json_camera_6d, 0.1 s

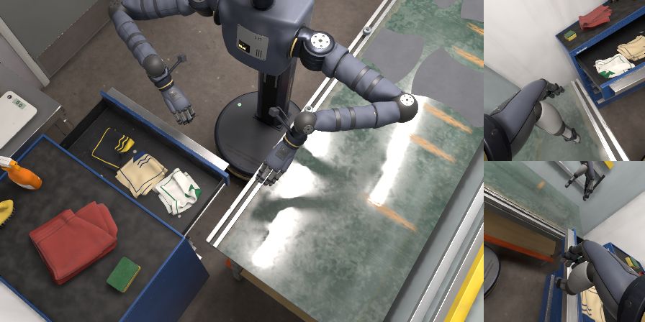R -208 -178 1589, 7 44 89, 64 67 -38, 31, tips 15 24 124, 21 70 125, 4 70 125, -13 71 122, -28 73 109. L 90 18 1442, -17 35 92, 58 -72 38, 96, tips 15 9 124, 21 -102 125, 4 -103 125, -12 -104 122, -27 -101 104. Base. Camera 1581, -2 -38 -92
{"right": {"position": [-0.208, -0.178, 1.589], "rotation": [0.767, -0.598, 0.232, 0.637, 0.670, -0.381], "gripper": 0.031, "thumb": [0.015, 0.024, 0.124], "index": [0.021, 0.070, 0.125], "middle": [0.004, 0.070, 0.125], "ring": [-0.013, 0.071, 0.122], "little": [-0.028, 0.073, 0.109]}, "left": {"position": [0.090, 0.018, 1.442], "rotation": [-0.798, -0.598, 0.076, 0.578, -0.723, 0.379], "gripper": 0.096, "thumb": [0.015, 0.009, 0.124], "index": [0.021, -0.102, 0.125], "middle": [0.004, -0.103, 0.125], "ring": [-0.012, -0.104, 0.122], "little": [-0.027, -0.101, 0.104]}, "base": [0.000, 0.000, 0.000]}

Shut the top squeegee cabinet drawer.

{"right": {"position": [-0.210, -0.179, 1.591], "rotation": [0.789, -0.576, 0.215, 0.609, 0.687, -0.395], "gripper": 0.030, "thumb": [0.015, 0.024, 0.124], "index": [0.021, 0.069, 0.125], "middle": [0.004, 0.069, 0.125], "ring": [-0.013, 0.069, 0.122], "little": [-0.028, 0.071, 0.109]}, "left": {"position": [0.090, 0.018, 1.442], "rotation": [-0.798, -0.598, 0.076, 0.578, -0.723, 0.378], "gripper": 0.096, "thumb": [0.015, 0.008, 0.124], "index": [0.021, -0.103, 0.125], "middle": [0.004, -0.103, 0.125], "ring": [-0.012, -0.103, 0.122], "little": [-0.028, -0.102, 0.104]}, "base": [0.000, 0.000, 0.000]}
